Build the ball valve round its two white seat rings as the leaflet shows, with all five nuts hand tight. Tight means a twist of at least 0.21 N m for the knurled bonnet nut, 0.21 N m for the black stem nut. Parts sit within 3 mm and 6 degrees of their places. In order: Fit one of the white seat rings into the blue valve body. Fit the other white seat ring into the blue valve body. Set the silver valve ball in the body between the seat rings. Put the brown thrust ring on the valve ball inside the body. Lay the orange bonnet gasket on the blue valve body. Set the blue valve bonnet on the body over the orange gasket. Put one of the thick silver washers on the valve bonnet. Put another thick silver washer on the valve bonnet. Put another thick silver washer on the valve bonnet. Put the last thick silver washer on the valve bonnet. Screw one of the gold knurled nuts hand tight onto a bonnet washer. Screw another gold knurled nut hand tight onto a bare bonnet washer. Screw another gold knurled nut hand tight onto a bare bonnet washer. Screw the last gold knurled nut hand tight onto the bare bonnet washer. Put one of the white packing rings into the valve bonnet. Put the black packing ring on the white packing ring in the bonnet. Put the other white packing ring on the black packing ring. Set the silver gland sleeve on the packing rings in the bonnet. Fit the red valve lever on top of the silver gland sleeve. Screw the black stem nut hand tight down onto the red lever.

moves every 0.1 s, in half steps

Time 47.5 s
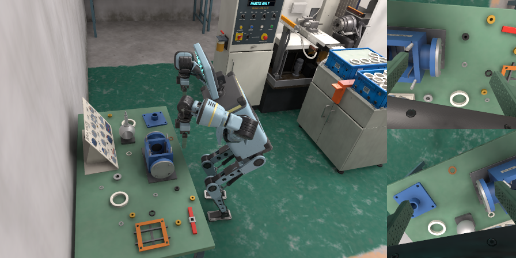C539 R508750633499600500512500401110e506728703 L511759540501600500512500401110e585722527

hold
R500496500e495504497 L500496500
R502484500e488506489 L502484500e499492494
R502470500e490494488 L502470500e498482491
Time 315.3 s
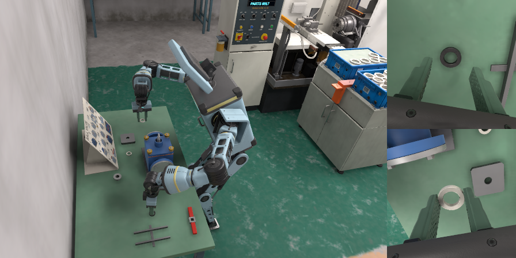C539 R449787612500600500404500472032e451741690 L477830483500600500502500400051e550748477

R556460421
R556460421
R559460420
R559458420
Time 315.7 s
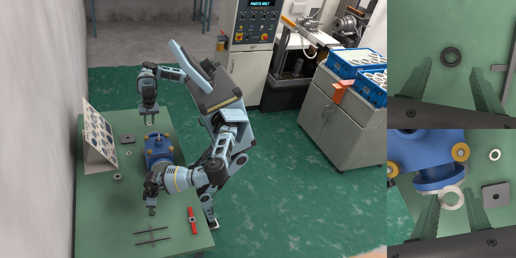C539 R462778594500600501404500472032e451735672 L477830483500600500502500400051e550748477

R558458422
R556460423
R555462425
R548466434
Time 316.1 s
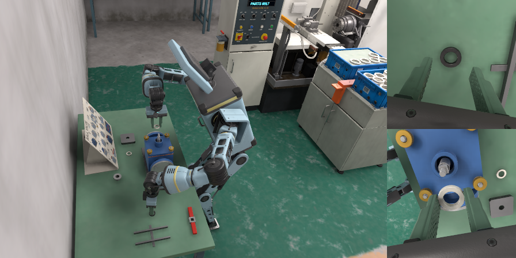C539 R475770577500600501404500472032e456729653 L477830483500600500502500400051e550748477

R529480461
R508494488
hold
hold
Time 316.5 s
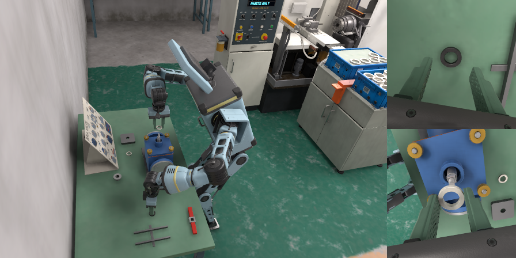C539 R477768574500600500404500472032e459727648 L477830483500600500502500400051e550748477

hold
hold
R500524500 L500520500
R499546502 L499540502
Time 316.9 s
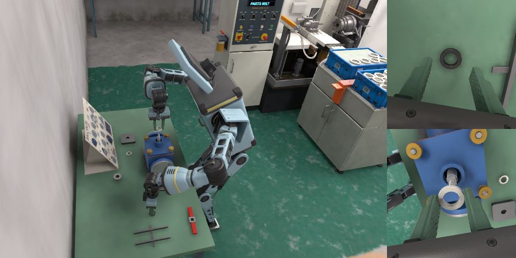C539 R477772574500600500404500472032e459728648 L477833483500600500502500400051e549748477

R499556502 L502546501
R500556500 L500536500
R502546501 L500522500
R502536501 L500506500498500499460
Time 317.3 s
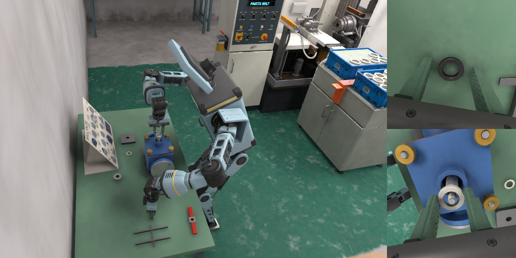C539 R477783574500600500404500472032e457734649 L477840483500600500502500400051e547751478

R500532500e497510501 L500500500498500499460
R500532500 L500500500500500500460
R500530500 L500500500500500500463
R500528500
